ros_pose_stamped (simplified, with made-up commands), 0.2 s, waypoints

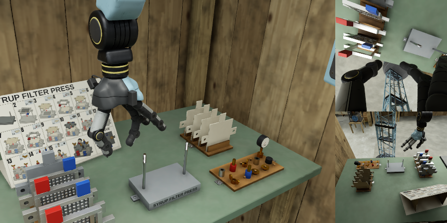R 428 545 1110, -2 -3 -100, 61 -79 2, 46, tips 0 -36 176, 30 122 160, 0 33 178, -30 124 157. Base. Camera -208 553 1481, 90 -18 -40, -17 -98 6
pose: {position: {x: 0.4284, y: 0.5451, z: 1.1101}, orientation: {x: 0.947, y: 0.321, z: -0.013, w: 0.013}}
gripper: {position: 0.0461}
thumb: {thumb_x: 0.0000, thumb_y: -0.0360, thumb_z: 0.1761}
index: {index_x: 0.0303, index_y: 0.1219, index_z: 0.1595}
middle: {middle_x: 0.0000, middle_y: 0.0334, middle_z: 0.1780}
ring: {ring_x: -0.0303, ring_y: 0.1244, ring_z: 0.1570}
base: {forward: 0.0000, left: 0.0000, turn_left: 0.000}

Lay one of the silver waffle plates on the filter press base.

pose: {position: {x: 0.4183, y: 0.5589, z: 1.1012}, orientation: {x: 0.953, y: 0.301, z: -0.016, w: 0.016}}
gripper: {position: 0.0464}
thumb: {thumb_x: 0.0000, thumb_y: -0.0362, thumb_z: 0.1761}
index: {index_x: 0.0303, index_y: 0.1259, index_z: 0.1555}
middle: {middle_x: 0.0000, middle_y: 0.0338, middle_z: 0.1780}
ring: {ring_x: -0.0303, ring_y: 0.1245, ring_z: 0.1566}
base: {forward: -0.0001, left: 0.0000, turn_left: 0.000}
